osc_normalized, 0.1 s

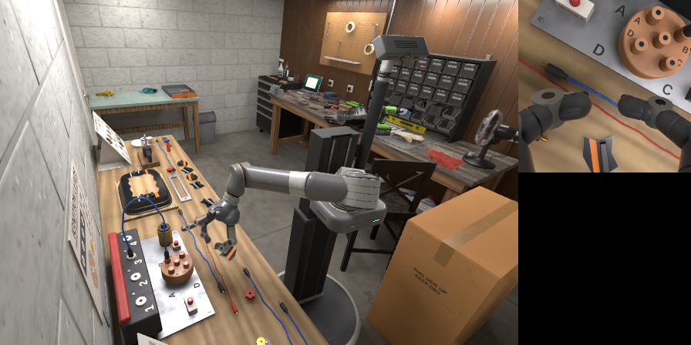R 74 -597 148, 19 -45 -87, -83 -55 11, 24, tips 0 -24 158, 30 118 163, 0 22 160, -30 125 157. Base. Camera 789 -747 867, -79 36 -49, 38 92 5

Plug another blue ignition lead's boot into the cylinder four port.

[0.025, 0.063, -0.002, 0.051, 0.056, 0.093, 0.69, 0.000, 0.000, 0.000, 0.000, 0.015, -0.015, 0.000, 0.000, 0.000, 0.000, 0.000, 0.000, 0.000, 0.000, 0.000]
